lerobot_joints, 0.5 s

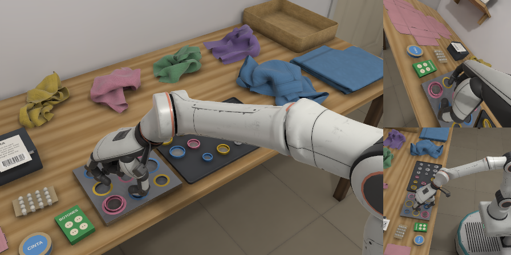R joints 1 7 107 14 39 -48, 649 57 827, 0 1 -100, 94 34 0, 29, tips 23 31 156, 23 102 157, 9 62 95, -15 59 83, -31 57 75. Torso joints 284. Camera 138 383 1529, 50 -57 -65, -74 -67 2
{"j1.pos": 1.4, "j2.pos": 6.9, "j3.pos": 107.2, "j4.pos": 14.3, "j5.pos": 38.7, "j6.pos": -47.8, "grip.pos": 21, "thumb_x.pos": 22.7, "thumb_y.pos": 31.3, "thumb_z.pos": 155.9, "index_x.pos": 23.0, "index_y.pos": 101.6, "index_z.pos": 157.3, "middle_x.pos": 8.8, "middle_y.pos": 62.1, "middle_z.pos": 94.7, "ring_x.pos": -14.5, "ring_y.pos": 59.1, "ring_z.pos": 82.7, "little_x.pos": -30.7, "little_y.pos": 56.7, "little_z.pos": 75.2, "t1.pos": 283.7}

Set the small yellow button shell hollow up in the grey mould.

{"j1.pos": 15.1, "j2.pos": 14.3, "j3.pos": 96.5, "j4.pos": 20.3, "j5.pos": 52.2, "j6.pos": -73.3, "grip.pos": 21, "thumb_x.pos": 22.3, "thumb_y.pos": 31.0, "thumb_z.pos": 156.1, "index_x.pos": 22.7, "index_y.pos": 101.5, "index_z.pos": 157.5, "middle_x.pos": 8.8, "middle_y.pos": 61.6, "middle_z.pos": 105.3, "ring_x.pos": -13.7, "ring_y.pos": 56.9, "ring_z.pos": 92.7, "little_x.pos": -30.2, "little_y.pos": 55.9, "little_z.pos": 81.5, "t1.pos": 283.7}
